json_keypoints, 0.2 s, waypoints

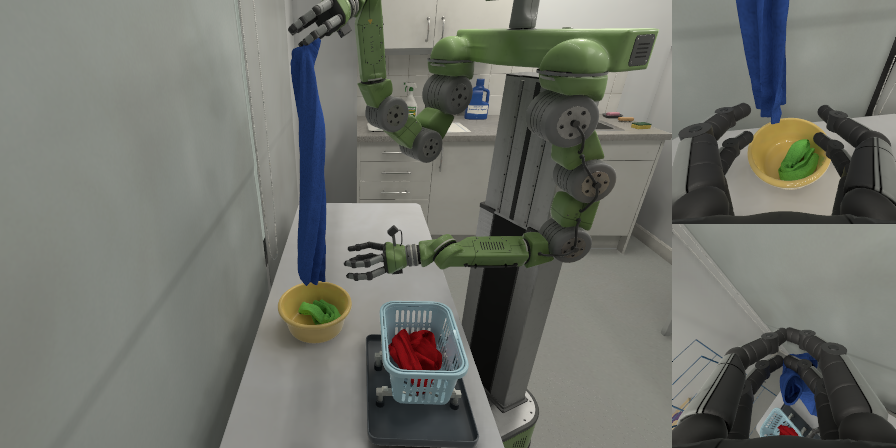R 588 -77 804, 84 41 -34, 25 -87 -43, 0, tips 19 -1 147, 18 7 148, -18 6 148, -18 -8 148. L 497 -18 237, 85 -50 -17, -52 -85 -10, 75, tips 18 45 146, 18 -45 147, -18 -45 146, -18 45 147. Base. Camera 904 804 821, -36 -82 -45, -91 41 -2
{"right": {"points": [487.0, -126.8, 844.6, 585.7, -68.3, 807.8, 590.7, -85.7, 799.2], "thumb": [18.6, -1.3, 146.7], "index": [18.4, 7.1, 147.9], "middle": [-18.4, 6.2, 147.5], "ring": [-18.4, -8.1, 147.8]}, "left": {"points": [395.0, 41.9, 257.0, 472.9, -57.9, 232.3, 521.7, 22.5, 242.1], "thumb": [18.4, 45.3, 146.5], "index": [18.4, -45.3, 146.7], "middle": [-18.4, -45.4, 146.1], "ring": [-18.4, 45.2, 146.6]}, "base": [0.0, 0.0, 0.000]}

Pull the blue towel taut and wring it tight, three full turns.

{"right": {"points": [487.1, -126.8, 844.6, 585.8, -68.3, 807.8, 590.8, -85.7, 799.2], "thumb": [18.5, 35.9, 116.6], "index": [18.4, -44.0, 100.1], "middle": [-18.4, -44.9, 99.6], "ring": [-18.4, 43.7, 100.3]}, "left": {"points": [417.7, 35.2, 254.9, 496.4, -64.0, 230.2, 544.6, 17.1, 239.9], "thumb": [18.4, 45.9, 146.5], "index": [18.4, -45.2, 146.7], "middle": [-18.4, -45.7, 146.1], "ring": [-18.4, 46.0, 146.5]}}
